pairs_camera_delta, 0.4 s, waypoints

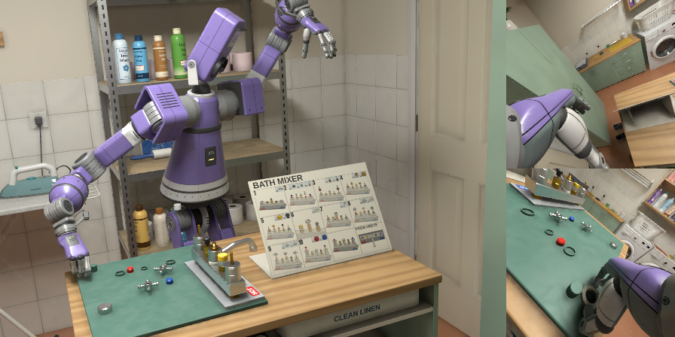R -526 335 1683, 7 97 24, 58 16 -80, 20, tips 16 22 106, 17 71 108, 7 44 66, -10 41 58. L 224 -404 1932, 6 97 24, -64 -14 75, 96, tips 15 12 123, 21 -106 124, 4 -106 125, -13 -107 122. Base. Camera 704, -7 -97 -24

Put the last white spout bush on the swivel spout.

R: position x=+0 y=-6 z=-1 grip=-15 thumb thumb_x=+0 thumb_y=+4 thumb_z=-1 index index_x=+1 index_y=-6 index_z=-2 middle middle_x=+0 middle_y=+1 middle_z=-4 ring ring_x=+0 ring_y=+1 ring_z=-2 | base forward=+0 left=+0 turn_left=+0.0
